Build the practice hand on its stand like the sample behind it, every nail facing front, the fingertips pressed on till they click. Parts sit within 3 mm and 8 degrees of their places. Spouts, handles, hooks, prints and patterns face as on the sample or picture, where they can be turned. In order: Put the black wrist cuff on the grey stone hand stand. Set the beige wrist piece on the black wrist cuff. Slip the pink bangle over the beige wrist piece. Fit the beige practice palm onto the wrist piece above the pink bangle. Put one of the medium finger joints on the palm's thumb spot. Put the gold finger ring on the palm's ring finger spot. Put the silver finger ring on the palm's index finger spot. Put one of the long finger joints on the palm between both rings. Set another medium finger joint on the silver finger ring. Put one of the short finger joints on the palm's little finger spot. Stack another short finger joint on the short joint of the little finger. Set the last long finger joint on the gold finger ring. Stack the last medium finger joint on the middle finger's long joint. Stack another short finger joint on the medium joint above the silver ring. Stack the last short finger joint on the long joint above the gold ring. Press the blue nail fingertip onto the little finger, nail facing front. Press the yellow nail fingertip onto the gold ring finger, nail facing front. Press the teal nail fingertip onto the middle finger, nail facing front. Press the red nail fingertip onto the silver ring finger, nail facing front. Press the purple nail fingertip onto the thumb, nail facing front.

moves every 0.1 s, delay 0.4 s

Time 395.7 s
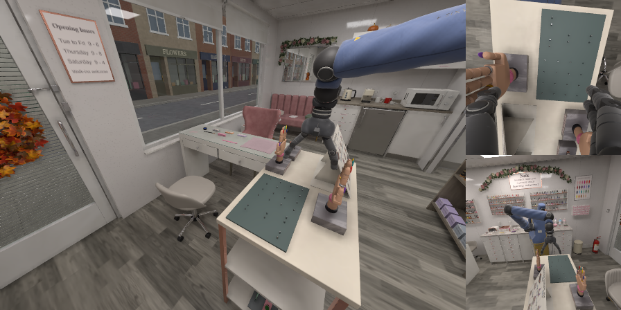C528 R579577393500600500416500555152t500408677i515591678m485591678e629472294

R536481470e512485465
R541493466e525496466
R539501469e527502471
R533502474e523502476
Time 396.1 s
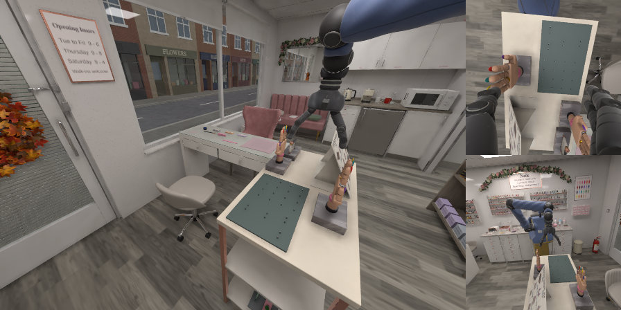C528 R581555391500600500416500555152t500408677i515591678m485591678e621458285

R522501481e516502483
R513500486e510502490
R505499493e504502497
Re502502500
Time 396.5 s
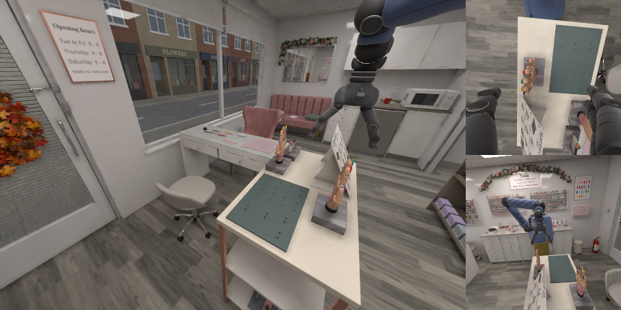C528 R597551379500600501416499555152t500408677i515591678m485591678e629454270

hold
hold
R499499499
hold
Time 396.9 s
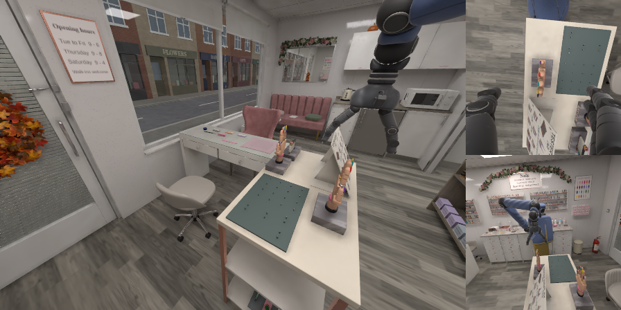C528 R605551373500600501416500555152t500408677i515591678m485591678e634455264

hold
hold
hold
hold
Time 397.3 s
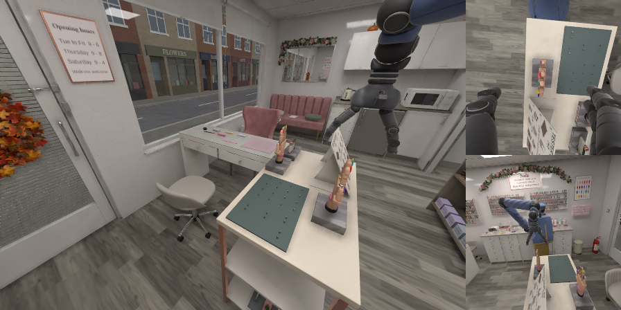C528 R605551373500600500416500555152t500408677i515591678m485591678e633455264

hold
hold
hold
hold
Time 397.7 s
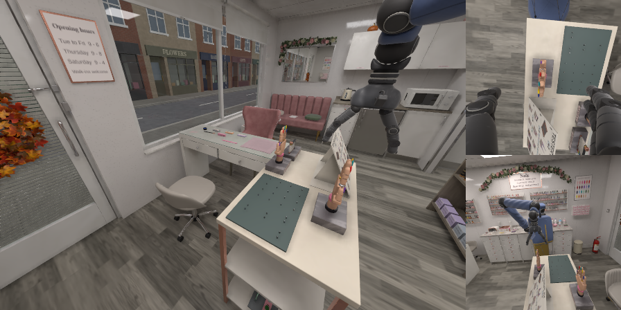C528 R605552373500600500416500555152t500408677i515591678m485591678e633455264

done
